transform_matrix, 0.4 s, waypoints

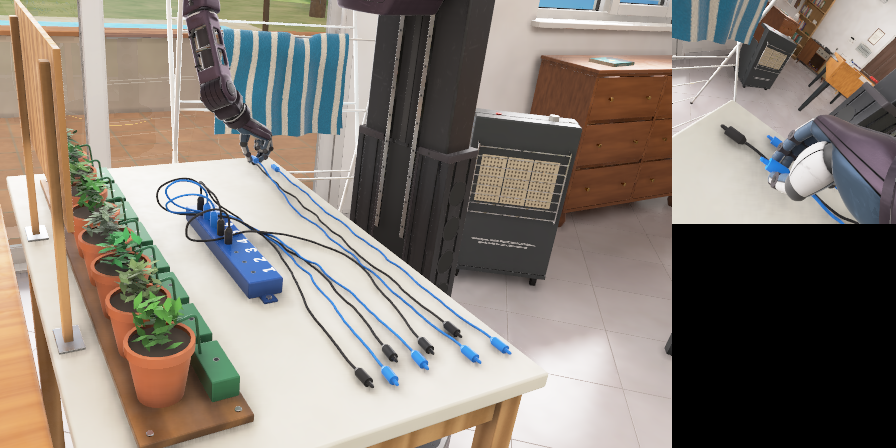R 99 -314 41, -9 -10 -99, -96 26 6, 10, tips 13 27 104, 20 49 105, 5 50 105, -8 34 48, -18 35 43. Base. Camera 1025 857 536, -66 -63 -40, -72 69 9
matrix: -0.251 -0.964 -0.089 0.099 -0.960 0.259 -0.102 -0.314 0.121 0.060 -0.991 0.041; gripper: 0.010; thumb: 0.013 0.027 0.104; index: 0.020 0.049 0.105; middle: 0.005 0.050 0.105; ring: -0.008 0.034 0.048; little: -0.018 0.035 0.043
base: 0.000 0.000 0.000

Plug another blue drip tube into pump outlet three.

matrix: -0.252 -0.964 -0.089 0.101 -0.960 0.260 -0.101 -0.310 0.121 0.060 -0.991 0.067; gripper: 0.000; thumb: 0.015 0.048 0.095; index: 0.018 0.039 0.101; middle: 0.005 0.040 0.099; ring: -0.009 0.035 0.048; little: -0.018 0.034 0.044
